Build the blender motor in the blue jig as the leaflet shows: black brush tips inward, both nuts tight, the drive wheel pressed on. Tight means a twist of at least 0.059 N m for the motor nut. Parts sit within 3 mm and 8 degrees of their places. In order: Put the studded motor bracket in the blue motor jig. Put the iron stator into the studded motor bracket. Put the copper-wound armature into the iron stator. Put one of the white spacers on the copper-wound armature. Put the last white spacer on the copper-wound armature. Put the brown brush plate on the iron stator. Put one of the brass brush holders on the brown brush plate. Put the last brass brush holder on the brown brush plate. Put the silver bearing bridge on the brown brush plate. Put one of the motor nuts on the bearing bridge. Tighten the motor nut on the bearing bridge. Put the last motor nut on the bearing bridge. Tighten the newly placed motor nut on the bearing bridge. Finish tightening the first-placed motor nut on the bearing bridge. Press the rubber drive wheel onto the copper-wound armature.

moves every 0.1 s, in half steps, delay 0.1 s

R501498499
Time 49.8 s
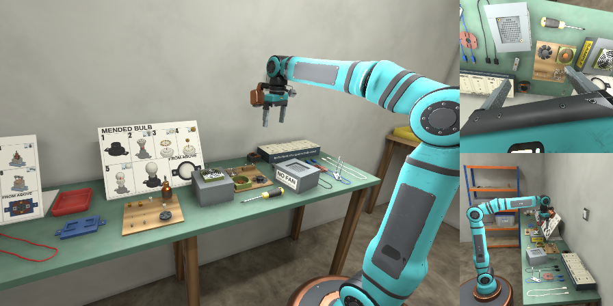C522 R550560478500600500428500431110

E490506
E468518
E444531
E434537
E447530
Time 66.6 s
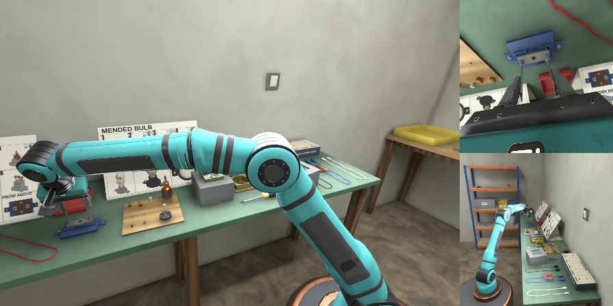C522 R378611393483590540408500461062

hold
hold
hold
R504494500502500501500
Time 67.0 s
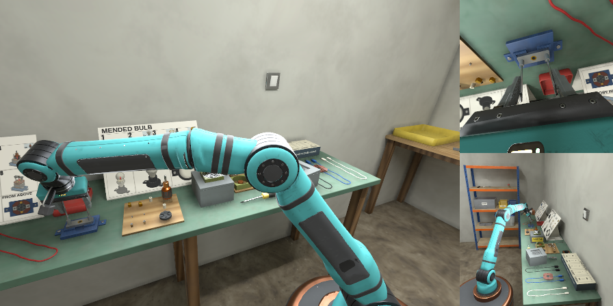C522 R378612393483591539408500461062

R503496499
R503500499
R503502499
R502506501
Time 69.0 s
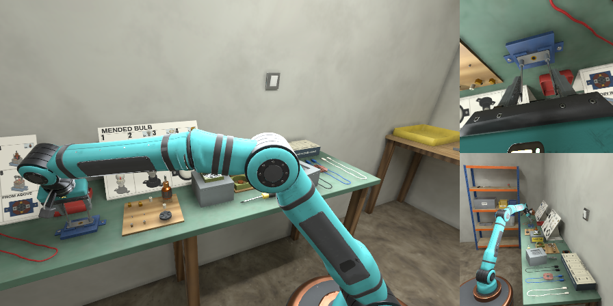C522 R378613393483590540408500461062

R503504503
R504504502
R506502502
hold
R506504501
hold
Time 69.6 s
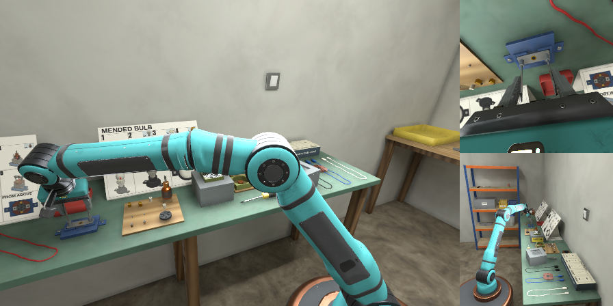C522 R378613393483590540408500461062

R505502498
hold
R503504497
hold
R502502496
hold
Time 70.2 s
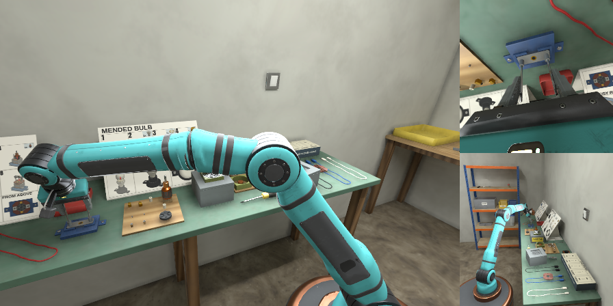C522 R378613393483590540408500461062

R499504497
R498502499
hold
R497504501
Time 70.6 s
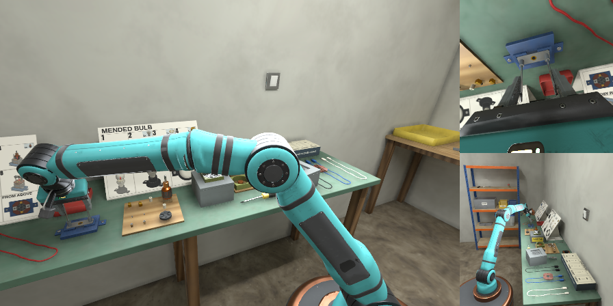C522 R378613392483590540408500461062

R498504504
R498502506
R499504506
hold
R501504507
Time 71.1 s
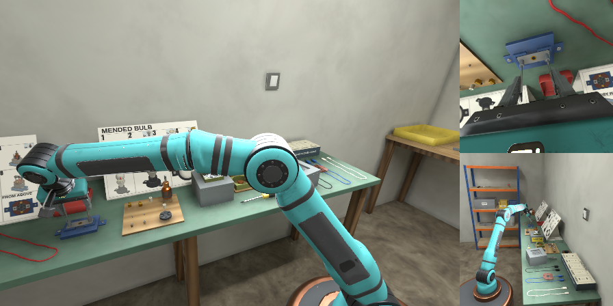C522 R378613393483590539408500461062

hold
R503504508
R505502509
R508504508
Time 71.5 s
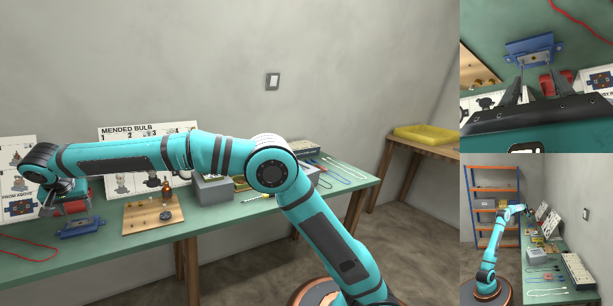C522 R378613393483591539408500461062

hold
R508504508
R508504506
R509502504
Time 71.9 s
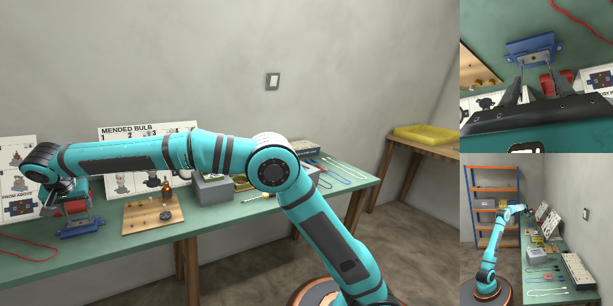C522 R378613393483591539408499461062

hold
R509504504
R508504501
R504504500
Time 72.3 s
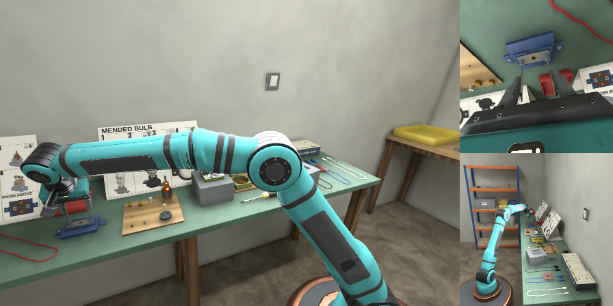C522 R379613393481590539408498461062

R501504498502502496500
R499502497
R497502497
hold
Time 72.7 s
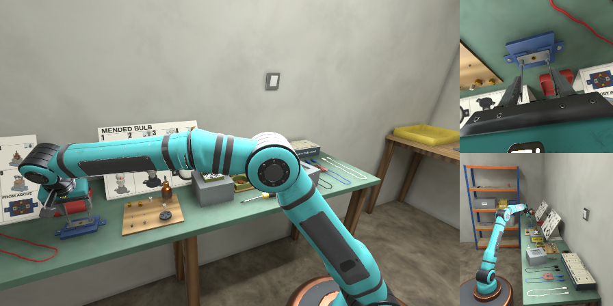C522 R378613393483590540408500461062

R504502502500498500500
hold
R506504502500496500500
R504506502
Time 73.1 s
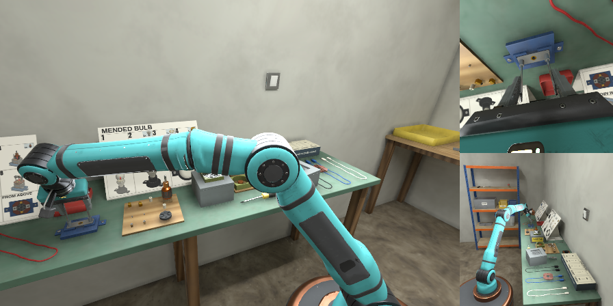C522 R378613393483590540408500461062

hold
R502504501
hold
R500504500
hold
R503502499
R501504498
R500504496
hold
R498502495
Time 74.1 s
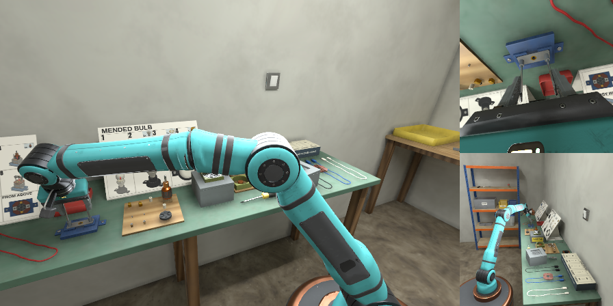C522 R378613393483590540408500460062

R498502495
R496504494
R496504494497500501500
R495504496
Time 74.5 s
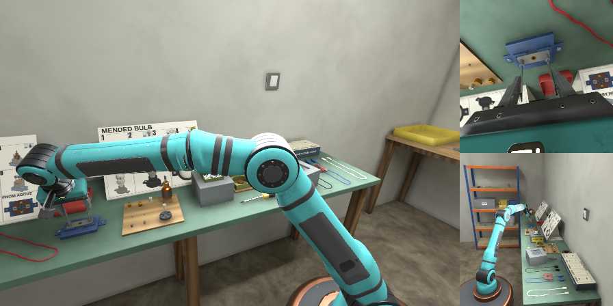C522 R378613392483590540408501460062

R493504495
R492504494
R496504498499500502500
R503496499500500500500
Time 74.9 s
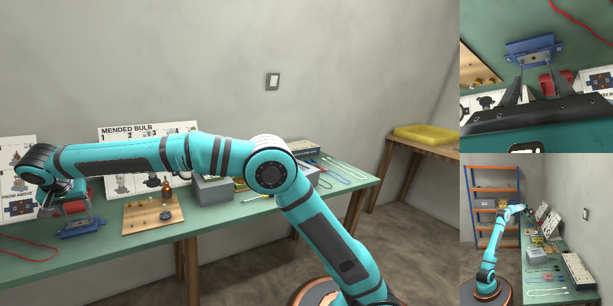C522 R378613392485590540408502461062

R503496499499500502500
hold
R503498499
hold
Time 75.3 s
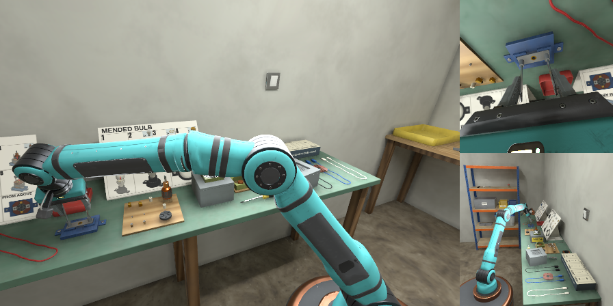C522 R378613392485590541408503461062

R503494499500500500500
hold
hold
hold
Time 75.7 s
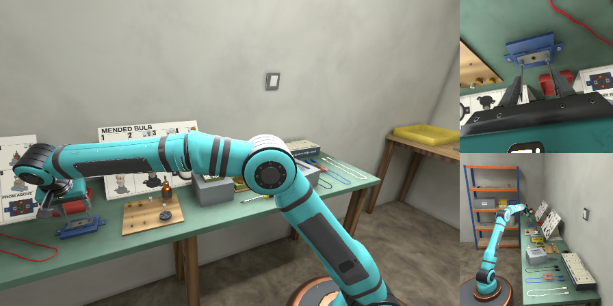C522 R378613392485590541408503461062

R504496500499500502514
R504496502499500502512
R502498501
R502498501499500502500
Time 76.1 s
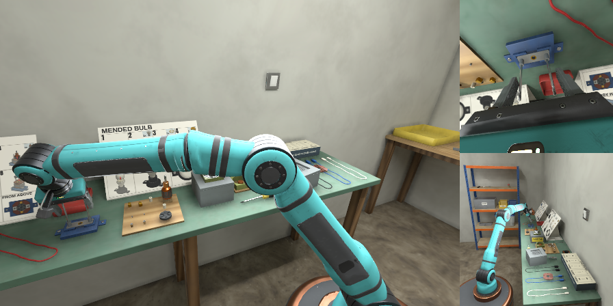C522 R378613392485590541408502461074

hold
hold
hold
hold
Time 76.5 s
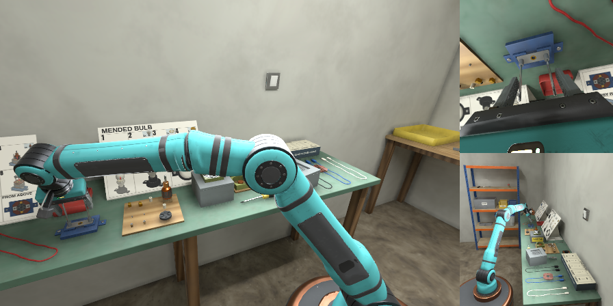C522 R378613392484590540408501461074

R502480501
R502458501
R502428501
R506408502498500504500
R522402516490502513500
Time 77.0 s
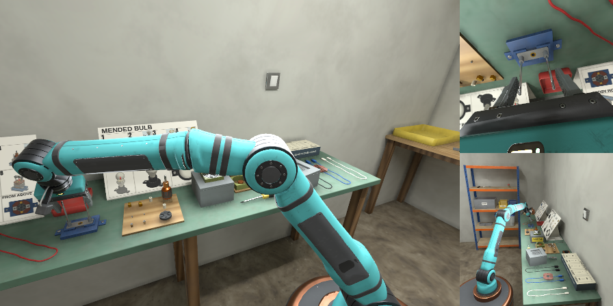C522 R378609393484590540408502461074

R540410534478506526512
R571424563464510539500
R597438585453516550500
R621454602456522547500
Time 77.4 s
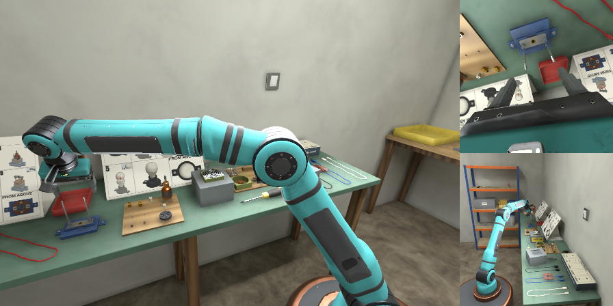C522 R383595398474592531408486464086

R638464611463530537500
R649472617476534522500
R653478620485536510500
R657480623489536502500
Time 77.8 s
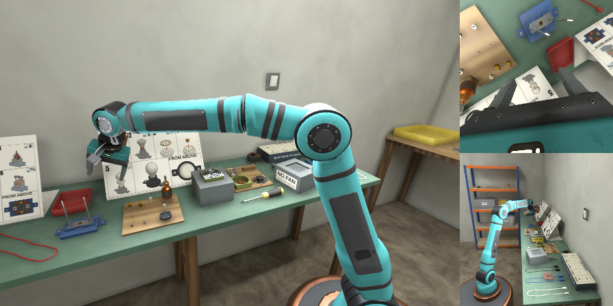C522 R400590412461590519409465480086

R658480624492538499500
R657480625494538497500
R657480624496538498500
R657482623496538498500
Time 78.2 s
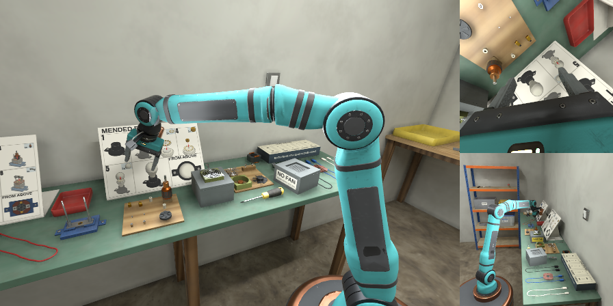C522 R425588432464591522407463502086

R659482624496538498500
R660482624496538498500
R659480625498540498500
R657480624498540498500
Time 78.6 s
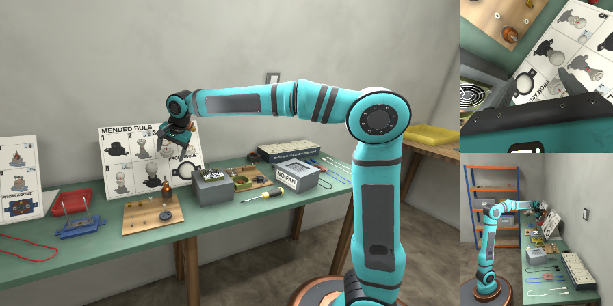C522 R445586448468591525409463518086

R657480624498540499500
R658482625498538501500
R659482625500538500500
R660482625501538502500
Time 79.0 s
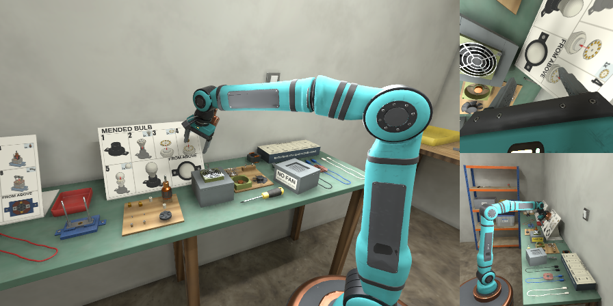C522 R471583469474592530415463538086

R658480624501540502500
R657482624501540502500
R656482625500540500500
R658492627501540497500
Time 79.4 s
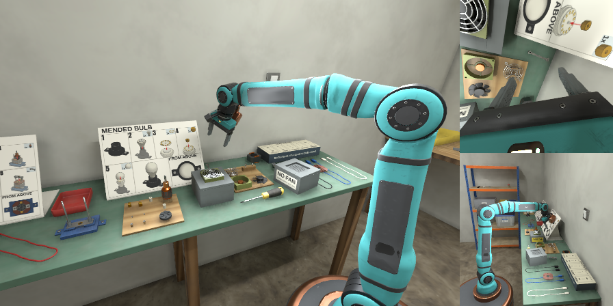C522 R491581485478592533424462552086

R654508629498540491500
R644536629496540480500
R632564629491540470500
R614594624488540458500
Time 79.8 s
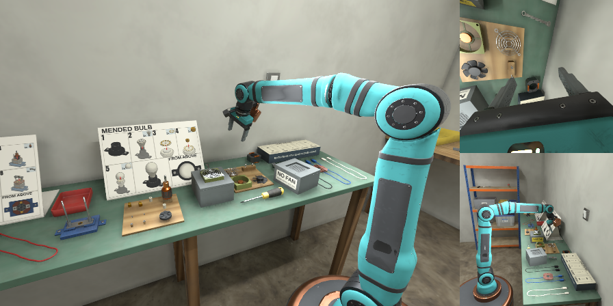C522 R516583506489593536436466569086

R598618619486538447500
R580626607484536443500
R566622595486532445500
R552602576490526452500
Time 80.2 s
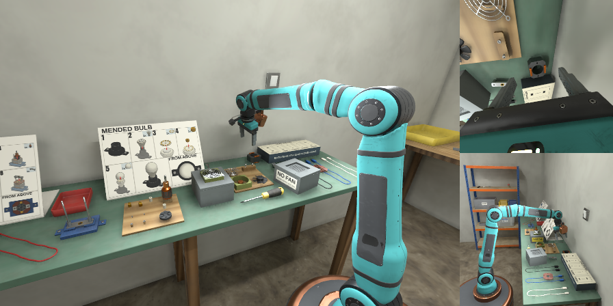C522 R529597521514595529444483581086

R538576556493518462500
R524546533497512475500
hold
hold
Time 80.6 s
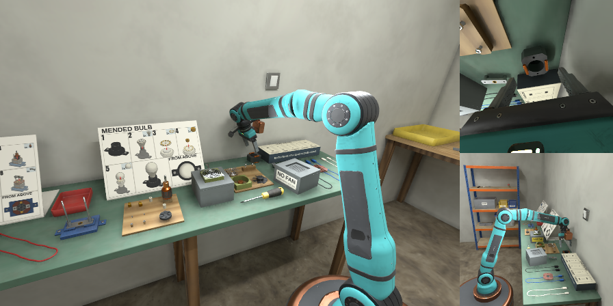C522 R536611532537590521452499588086

hold
hold
hold
hold
hold
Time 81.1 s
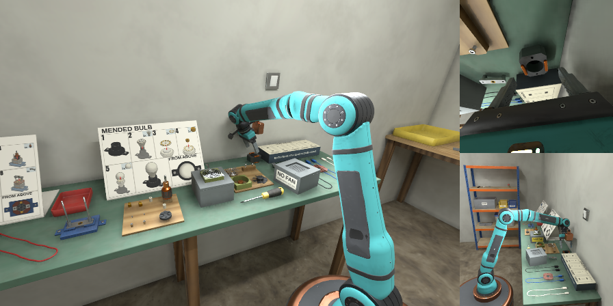C522 R536612532539590521453500588086

hold
R497498496
R496498495
hold
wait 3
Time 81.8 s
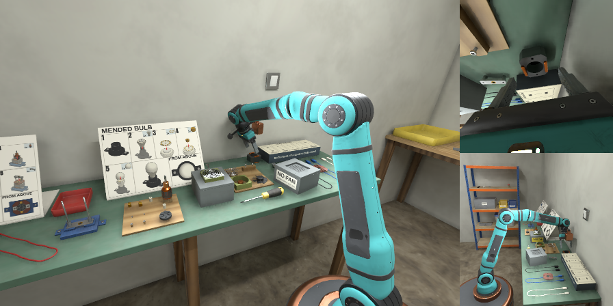C522 R536612532539590521453500588086

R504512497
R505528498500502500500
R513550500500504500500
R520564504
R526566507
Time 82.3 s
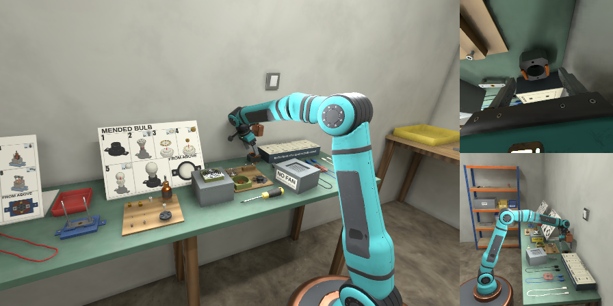C522 R537616532539590521454500589086

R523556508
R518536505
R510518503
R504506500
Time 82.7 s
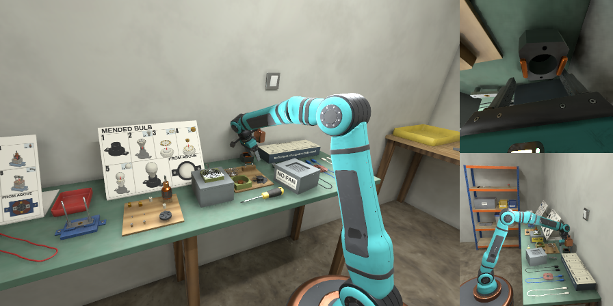C522 R540625533540590520454500589086

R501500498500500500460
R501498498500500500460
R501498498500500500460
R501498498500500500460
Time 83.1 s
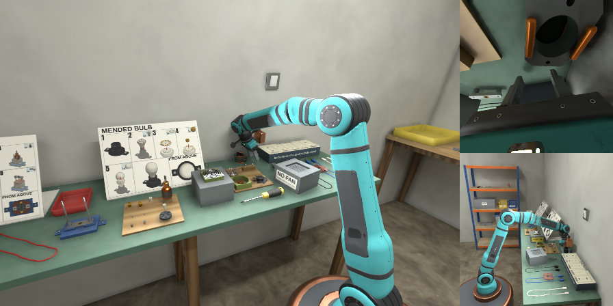C522 R540625533540590520454500589046

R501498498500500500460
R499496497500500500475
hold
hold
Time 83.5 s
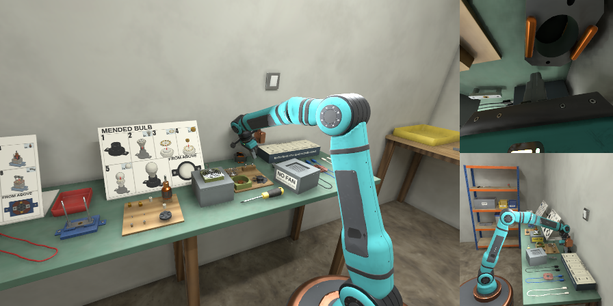C522 R540625533540590520454500589000

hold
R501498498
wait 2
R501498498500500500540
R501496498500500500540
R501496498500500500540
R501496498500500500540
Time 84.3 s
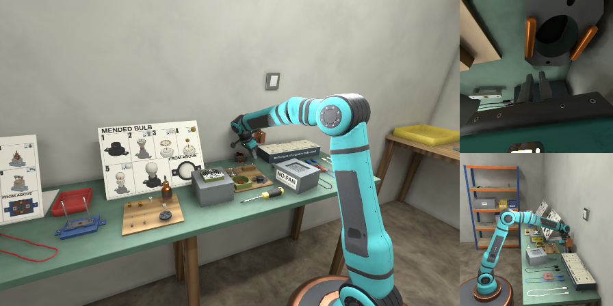C522 R540625533540590520454500589023

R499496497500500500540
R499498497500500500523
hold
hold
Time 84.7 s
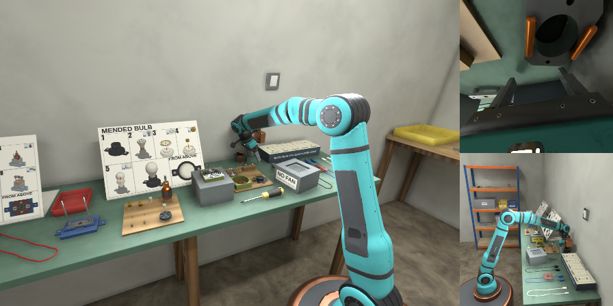C522 R540625533540590520454501589086

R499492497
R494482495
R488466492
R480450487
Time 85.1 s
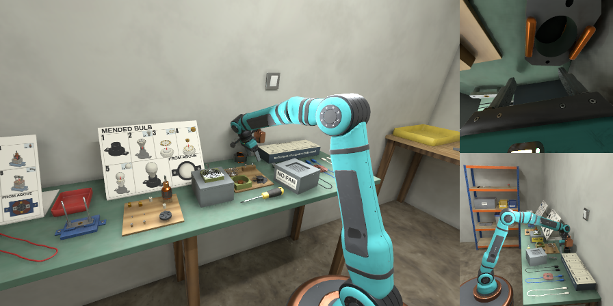C522 R539624533540590520454501589086

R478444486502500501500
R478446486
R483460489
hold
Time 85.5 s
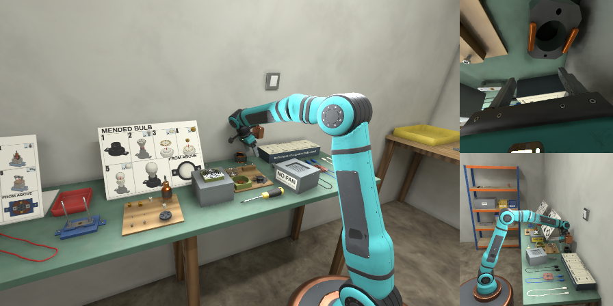C522 R537617532539590520454500589086

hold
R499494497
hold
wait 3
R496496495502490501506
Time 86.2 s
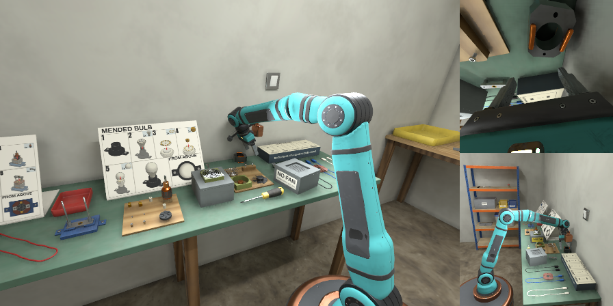C522 R536615531539590520454500589086

R489496494503478499500
R481496490504454500500
R471496486508434498500
R464496482511414498500
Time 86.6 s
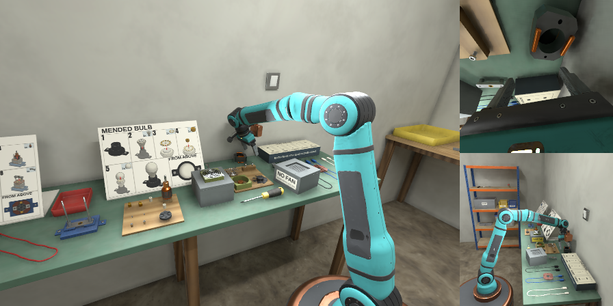C522 R534615531537589526443499582092

R456496479514402495500
R451496476515394492500
R450494477516392492500
R452494476516396492500
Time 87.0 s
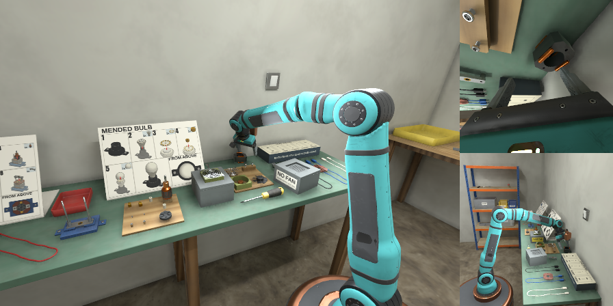C522 R527615528519586548408498540092

R455494476517404495500
R463496479517422495500
R471496484516440496500
R481496489510462498500
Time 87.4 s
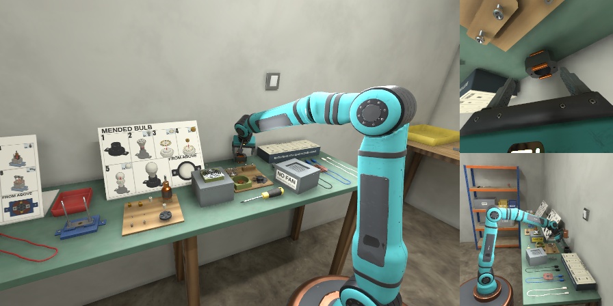C522 R521615525500582558400499501092

hold
hold
hold
hold
